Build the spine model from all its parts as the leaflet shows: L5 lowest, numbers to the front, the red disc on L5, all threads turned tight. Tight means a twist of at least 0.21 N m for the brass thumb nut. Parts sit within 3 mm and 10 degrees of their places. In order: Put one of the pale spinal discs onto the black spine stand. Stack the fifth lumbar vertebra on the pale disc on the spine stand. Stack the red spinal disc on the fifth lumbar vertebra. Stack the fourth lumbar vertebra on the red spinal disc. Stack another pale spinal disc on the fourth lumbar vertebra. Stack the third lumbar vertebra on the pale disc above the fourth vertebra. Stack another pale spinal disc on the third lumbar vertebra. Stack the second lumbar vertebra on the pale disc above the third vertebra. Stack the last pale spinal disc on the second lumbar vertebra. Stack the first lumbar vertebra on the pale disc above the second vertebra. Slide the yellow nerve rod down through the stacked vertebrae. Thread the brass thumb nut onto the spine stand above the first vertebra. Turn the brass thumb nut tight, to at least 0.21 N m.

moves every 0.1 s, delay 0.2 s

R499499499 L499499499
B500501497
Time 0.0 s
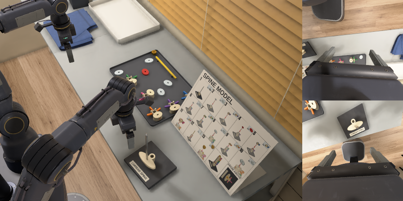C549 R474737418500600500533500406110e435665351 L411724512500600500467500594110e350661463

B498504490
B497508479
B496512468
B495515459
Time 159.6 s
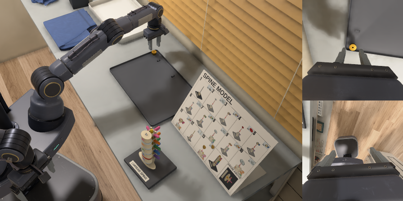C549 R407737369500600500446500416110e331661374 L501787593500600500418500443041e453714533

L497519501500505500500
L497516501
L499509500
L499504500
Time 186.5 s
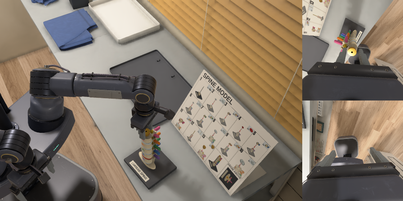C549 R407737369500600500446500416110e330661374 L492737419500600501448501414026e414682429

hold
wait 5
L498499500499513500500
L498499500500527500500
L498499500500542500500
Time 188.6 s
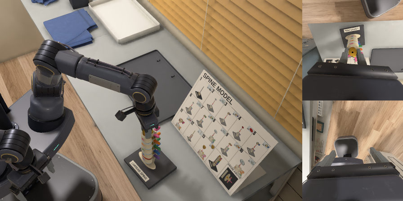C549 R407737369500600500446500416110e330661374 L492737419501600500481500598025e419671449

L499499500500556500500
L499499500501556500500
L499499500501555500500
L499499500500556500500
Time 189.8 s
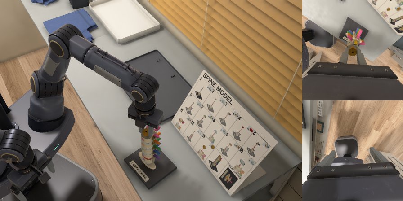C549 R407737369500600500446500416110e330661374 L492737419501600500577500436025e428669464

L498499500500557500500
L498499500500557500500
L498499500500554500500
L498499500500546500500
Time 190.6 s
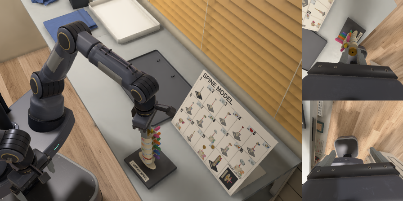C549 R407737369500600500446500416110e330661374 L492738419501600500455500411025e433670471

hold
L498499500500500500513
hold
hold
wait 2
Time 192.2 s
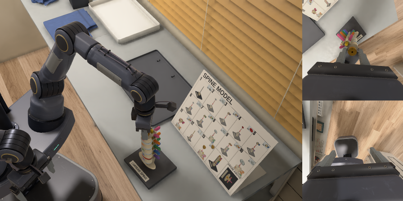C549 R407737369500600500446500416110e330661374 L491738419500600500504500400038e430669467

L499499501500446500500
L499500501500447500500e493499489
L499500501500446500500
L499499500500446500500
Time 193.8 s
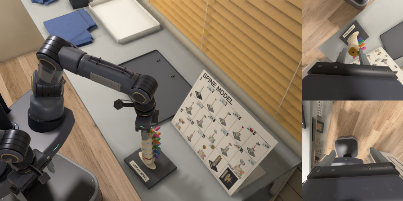C549 R407737369500600500446500416110e330661374 L491737419501600500497500600038e419671449

L499500500500448500500
L499500501500447500500
L499499501499446500500e495509484
L499499501499447500500
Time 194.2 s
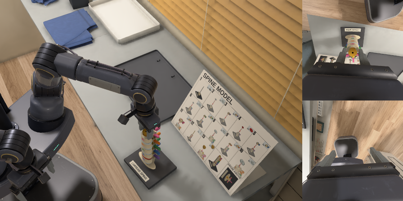C549 R407737369500600500446500416110e330661374 L491738419500600500428500570038e417673442

L499499501500447500500
L500499501500452500500
L500500500500461500500
L499500501500474500500
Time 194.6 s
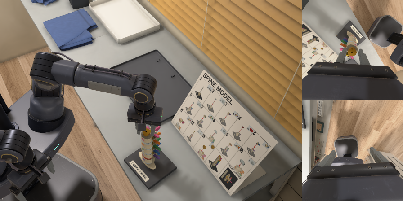C549 R407737369500600500446500416110e330661374 L491737419500600500400500500038e415677437

L499499501
hold
L500499501500500500500
L499500501500500500462
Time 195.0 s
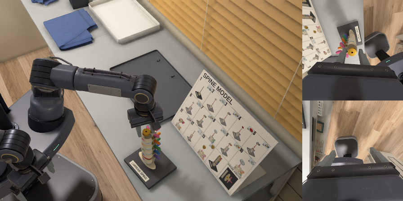C549 R407737369500600500446500416110e330661374 L491738419500600500405500469038e414678435

L499500501
hold
hold
hold
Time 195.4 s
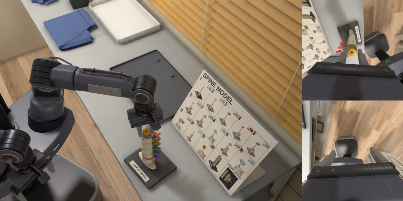C549 R407737369500600500446500416110e330661374 L492738419500600500405500469025e415678435

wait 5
L498499500500512500500
L498499500500525500500e501497504
L498499501500539500500
L498499501500548500500
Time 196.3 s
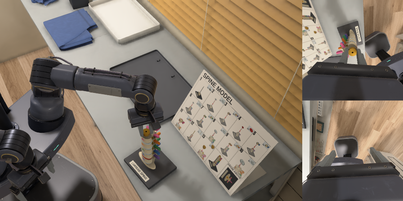C549 R407737369500600500446500416110e330661374 L492738419500600500403500475025e415678435

L498499501500554500500
L499499501500555500500e505493513
L499499500500554500500
L499499500500553500500
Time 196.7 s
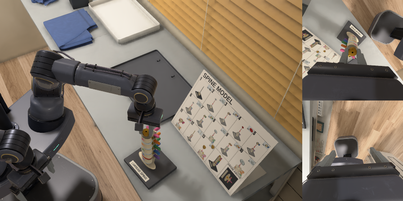C549 R407737369500600500446500416110e330661374 L491738419501600500412500548025e416674442

L499499500500554500500
L499499500500553500500
L499499500500554500500e507497512
L499499500501553500500
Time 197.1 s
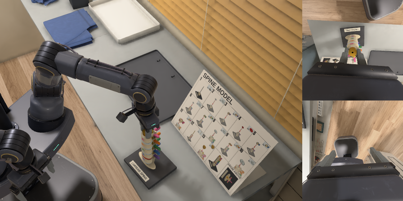C549 R407737369500600500446500416110e330661374 L491738419501600500472500596025e419671449

L499499500501553500500
L499499500500553500500
L499499500500554500500
L499499499500554500500
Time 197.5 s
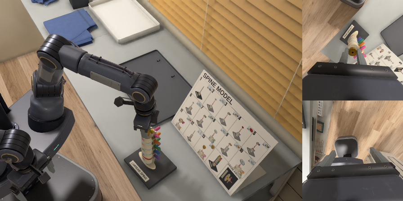C549 R407737369500600500446500416110e330661374 L491738419501600500546500589025e421669454

L499499499501553500500e506499508
L499499499501554500500
L499499499500553500500
L499499499500555500500
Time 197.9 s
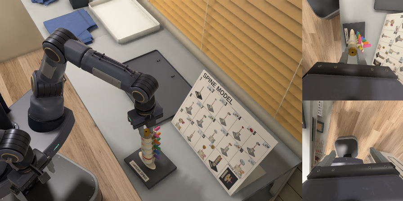C549 R407737369500600500446500416110e331661374 L492738419500600500595500530025e425669459

L498499499500554500500
L498499499500553500500e505501507
L498499499500554500500
L498499499500553500500
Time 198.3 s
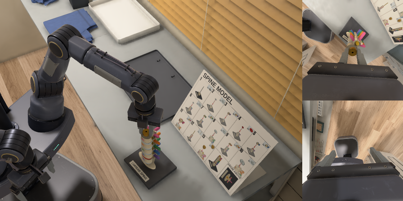C549 R407737369500600500446500416110e331661374 L492738419501600500593500463025e427669463

L498499499500554500500
L498499499500553500500
L498499499500553500500
L498499500500552501500e506502505
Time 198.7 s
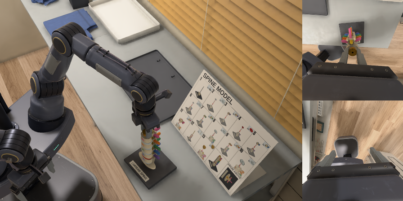C549 R407737369500600500446500416110e330661374 L492738419501600500539500408025e429669466

L498499500501543501500
L498499500501533500500
L498499500500519500500
hold
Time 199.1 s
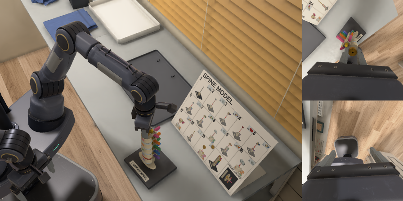C549 R407737369500600500446500416110e330661374 L492738419501600500469500405025e432669469

hold
hold
L498499500500500500513
hold
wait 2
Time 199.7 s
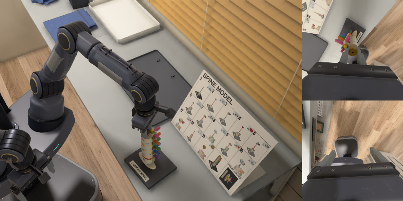C549 R407737369500600500446500416110e330661374 L492738419501600500453500412025e432670470

hold
L499499501
hold
L499500501
L499500501500493500500
L499500501500482500500
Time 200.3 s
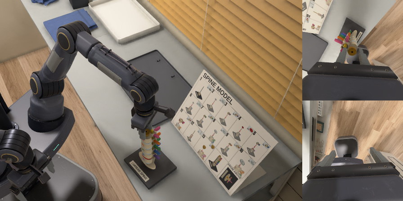C549 R407737369500600500446500416110e330661374 L491737419501600500454500411038e432670470

L499499500500469500500
L499499500500457500500
L499499500500449500500
L499499501499447500500e493499490
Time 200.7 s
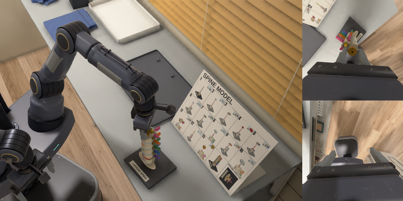C549 R407737369500600500446500416110e330661374 L491738419500600500476500403038e432669469

L500499501499446500500
L499499501500447500500
L499500501500448500500
L499500500500447500500
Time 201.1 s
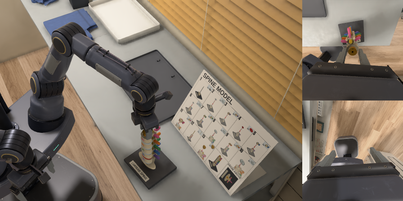C549 R407737369500600500446500416110e330661374 L491738419500600499558499419038e428669465

L499499500500446500500
L499499500500446500500e493500486
L499499501500447500500
L499500501500446500500
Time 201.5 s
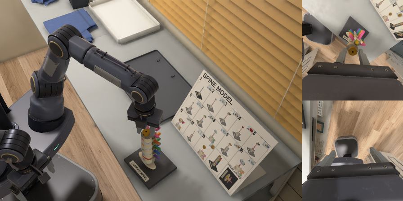C549 R407737369500600500446500416110e330661374 L491738419500600500597500474038e426669462

L500499501500447500500
L499499501499447500500
L499499501499446500500e492503485
L499500501500446500500
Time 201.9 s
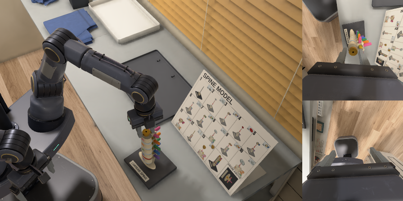C549 R407737369500600500446500416110e331661374 L492738419500600500583500556038e423669456

L499499500500447500500
L499499500500446500500
L499500501500447500500
L499500501500447500500
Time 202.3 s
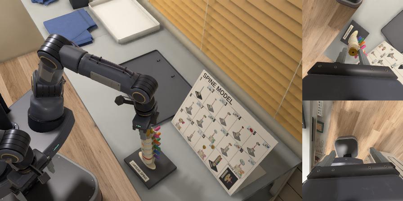C549 R407737369500600500446500416110e330661374 L491738419500600500518500598038e420670450

L499499501499448500500e494506484
L499499501499446500500
L499499500500446500500
L500500501500446500500
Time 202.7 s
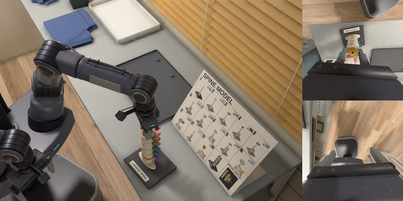C549 R407737369500600500446500416110e330661374 L491738419500600500444500583038e417673444

L500500501500447500500
L499500501500446500500e496510483
L499499501500452499500
L499499501500462499500
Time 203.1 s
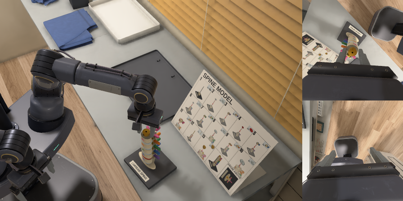C549 R407737369500600500446500416110e330661374 L491738419500600500404500529038e416675440

L499499501499475500500
L500500501500489500500
L500500501500497500500
hold
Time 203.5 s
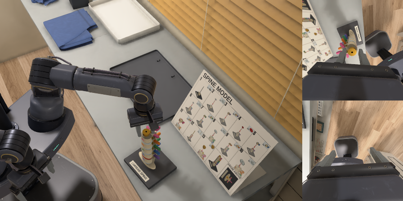C549 R407737369500600500446500416110e330661374 L491738419501600500404501472038e414678435

L499499501500500500462
L499499501500501500500
hold
hold
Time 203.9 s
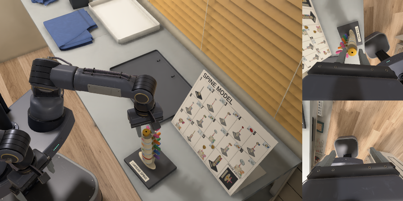C549 R407737369500600500446500416110e330661374 L491738419500600500405500470038e414678435

hold
hold
hold
hold
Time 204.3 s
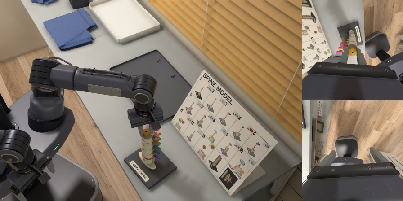C549 R407737369500600500446500416110e330661374 L492738419501600500405501470025e414678435

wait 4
L498499500500512500500
L498499500500527500500
L498499501500542500500e504494510
L498499501500552500500
L498499501500557500500
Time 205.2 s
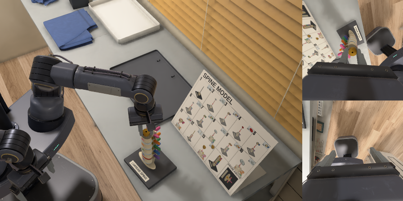C549 R407737369500600500446500416110e330661374 L492738419501600500400501503025e415676437

L499499501501558500500
L499499500501557500500e507494513
L499499500500558501500
L499499500500557501500
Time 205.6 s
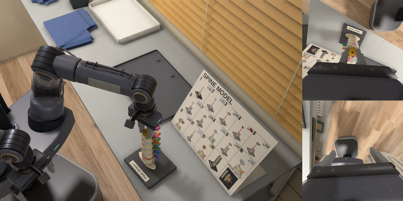C549 R407737369500600500446500416110e330661374 L491738419501600500436501576025e417672444

L499499500500558500500
L499499500500557500500e506497512
L499499500500558500500
L499499500500557500500
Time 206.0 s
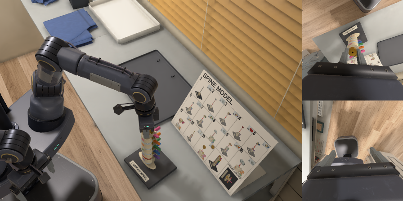C549 R407737369500600500446500416110e331661374 L491738419500600500513500599025e420670451

L499499500501558500500
L499499499501557500500
L499499499500558500500
L499499499500559500500e506499510
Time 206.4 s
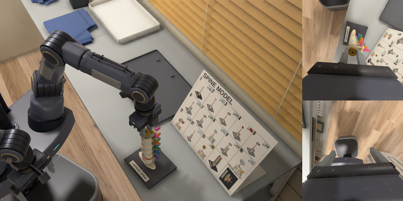C549 R407737369500600500446500416110e330661374 L491738419500600500581500559025e423669456

L499499499500558500500
L499499499500557500500
L498499499500557500500
L498499499500557500500
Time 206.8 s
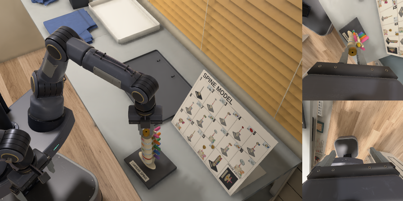C549 R407737369500600500446500416110e331661374 L492738419501600501599499488025e425669460

L498499499500558500500
L498499499500558501500e506502507
L498499499500556501500
L498499499500547500500
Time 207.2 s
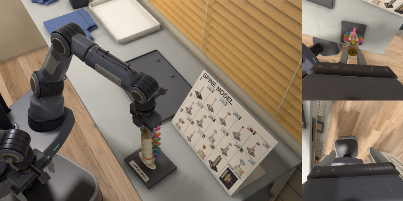C549 R407737369500600500446500416110e331661374 L492738419501600500559500419025e429669465

L498499499500536500500
L498499500500521500500
hold
hold
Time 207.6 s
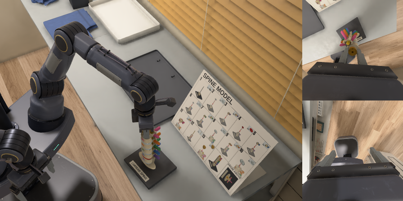C549 R407737369500600500446500416110e330661374 L491738419501600500503500400027e431669468

hold
L499499500500501500518
hold
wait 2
L499499501500501500500
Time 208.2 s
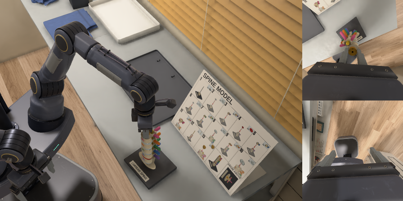C549 R407737369500600500446500416110e330661374 L491738419501600500500500400034e431669468

hold
L499496501
L499491501
L497482502500500500535
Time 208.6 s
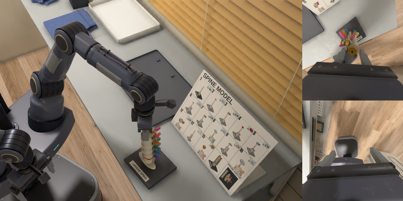C549 R407737369500600500446500416110e330661374 L491738419501600500499500400045e431669468

L493472504
L484469510
L472472518
L462479525
